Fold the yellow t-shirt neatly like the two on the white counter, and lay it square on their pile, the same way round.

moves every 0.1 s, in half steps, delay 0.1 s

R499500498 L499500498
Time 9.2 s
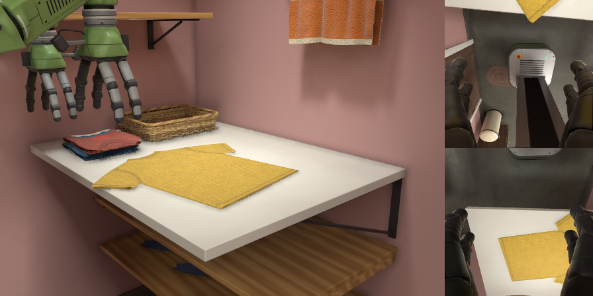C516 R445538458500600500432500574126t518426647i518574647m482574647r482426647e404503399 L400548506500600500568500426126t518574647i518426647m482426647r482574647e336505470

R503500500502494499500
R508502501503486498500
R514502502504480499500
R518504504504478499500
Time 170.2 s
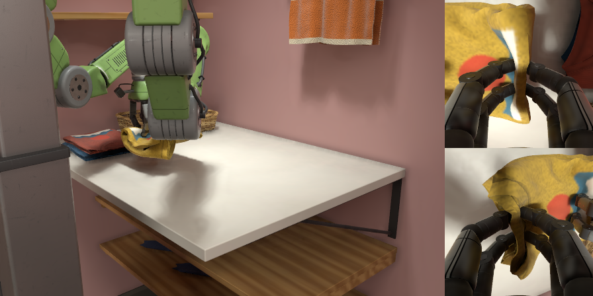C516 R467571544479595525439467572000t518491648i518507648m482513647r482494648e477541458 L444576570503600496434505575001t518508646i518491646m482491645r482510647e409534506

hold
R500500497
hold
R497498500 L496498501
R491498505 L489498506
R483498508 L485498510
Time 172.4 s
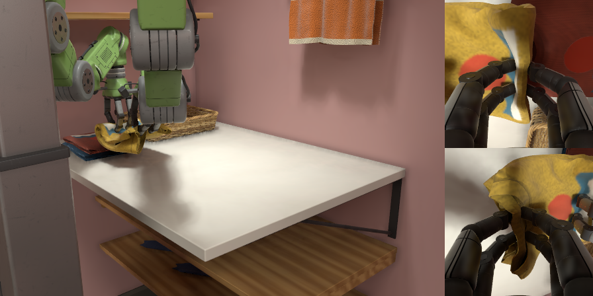C516 R443572561479595525439468572000t518491648i518507648m482513647r482494648e468535474 L420576587504600496434505575001t518508646i518491646m482491645r482510647e410532515

R463500521 L465496523
R465500523 L466498524
R466500524 L466498524
R467500526 L467498526
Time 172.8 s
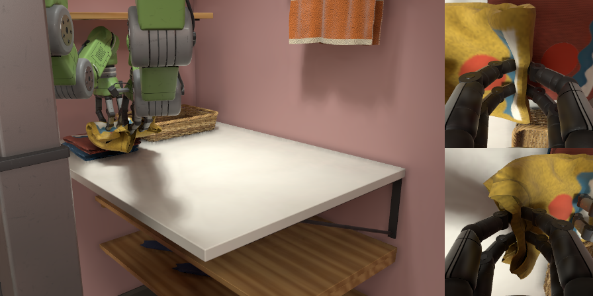C516 R434572567479595525439468572000t518491648i518507648m482513647r482494648e464532479 L411576593504600496434506575001t518508646i518491646m482491645r482510647e409531520

R469498525 L467498526
R470498523 L469498525
R470500523 L470498523
R470500523 L471496525
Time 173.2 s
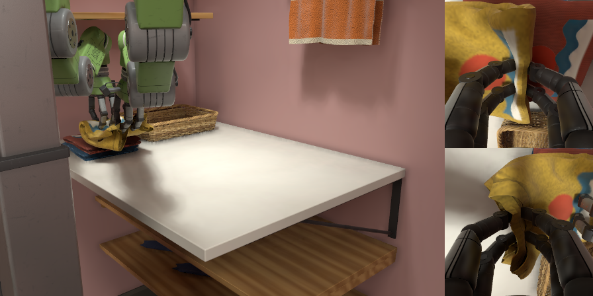C516 R428572572479595525439468572000t518491648i518507648m482513647r482494648e461528484 L405576598504600496434505575001t518508646i518491646m482491645r482510647e407530526

R472500522 L473496524
R475500520 L474498523
R476500519 L476498521
R476500519 L478498520
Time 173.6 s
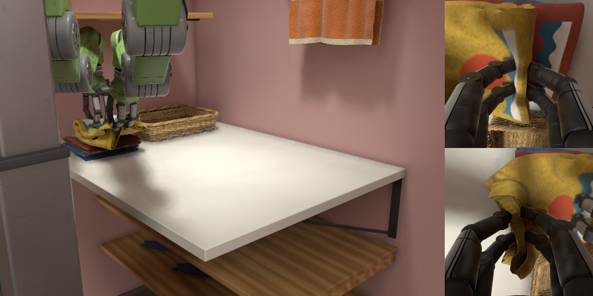C516 R422573578479595525439468572000t518491648i518507648m482513647r482494648e458524489 L399576604503600496434505575001t518508646i518491646m482491645r482510647e406529531

R479500519 L478496517
R481498518 L480496516
R483498514 L482496516
R484498512 L484498515
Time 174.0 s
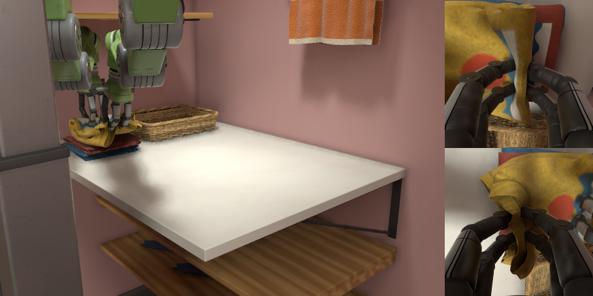C516 R418573581479595525439468572000t518491648i518507648m482513647r482494648e455519493 L395576608503600496434505575001t518508646i518491646m482491645r482510647e404528535

R486500511 L486498514
R489498509 L489498509
R494498502
L499498498502498499500
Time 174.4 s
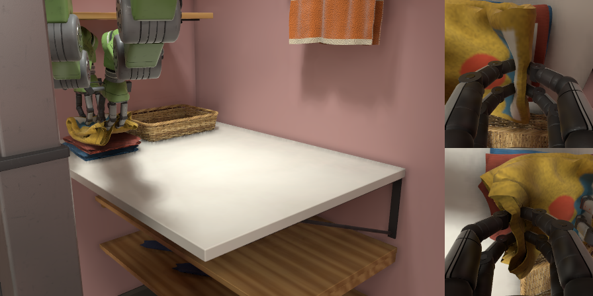C516 R415573584479595525439468572000t518491648i518507648m482513647r482494648e453517495 L393576611503600496434505575001t518508646i518491646m482491645r482510647e403527538

hold
hold
hold
hold
